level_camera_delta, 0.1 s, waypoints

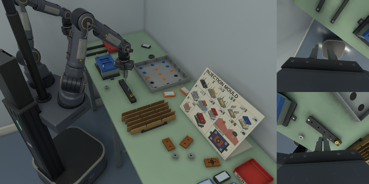R -87 933 1183, 0 100 1, 93 0 -36, 5. L -507 901 1555, 0 100 -1, 80 -1 -60, 30. Base. Camera 1058, 0 67 74, 100 0 0

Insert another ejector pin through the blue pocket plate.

R466458554499510500495 L500500501 B500500500
